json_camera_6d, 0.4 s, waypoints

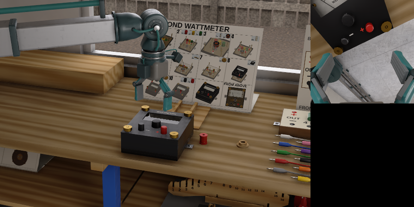R -6 3 1438, -1 93 38, 72 26 -64, 96. Base. Camera 702, 1 -93 -38
{"arm": {"position": [-0.006, 0.003, 1.438], "rotation": [0.691, -0.269, 0.671, 0.723, 0.264, -0.638], "gripper": 0.096}, "base": [0.000, 0.000, 0.000]}

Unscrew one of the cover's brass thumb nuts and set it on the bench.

{"arm": {"position": [0.032, -0.014, 1.482], "rotation": [0.985, 0.072, -0.159, -0.174, 0.369, -0.913], "gripper": 0.049}, "base": [0.000, 0.000, 0.000]}
